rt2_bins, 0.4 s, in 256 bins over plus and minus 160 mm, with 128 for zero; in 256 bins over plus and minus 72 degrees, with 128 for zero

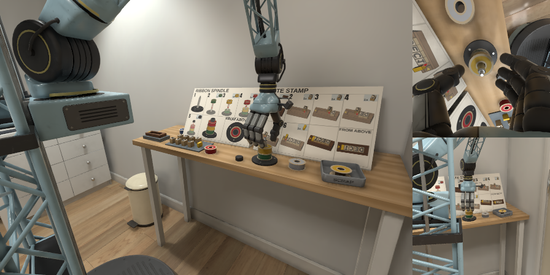R 623 -233 93, -4 0 -100, -99 17 4, 68, tips 0 -46 176, 30 44 178, 0 45 178, -30 44 178. Base. Camera -13 -654 347, 60 74 -31, 76 -65 -6

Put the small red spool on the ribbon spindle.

0 108 183 159 128 128 141 141 128 128 128 128 128 128 128 128 128 128 128 128 128 128 128
